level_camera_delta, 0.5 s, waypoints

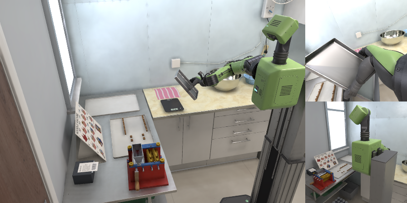R 226 766 1573, -75 63 21, 25 -2 97, 96, tips 16 -25 117, 21 114 119, 4 112 122, -12 112 119. Base. Camera 1973, -2 49 87, 100 3 0

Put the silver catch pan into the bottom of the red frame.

R500499499500500500500t496509503i500479506m501487502r501489503 B500500684
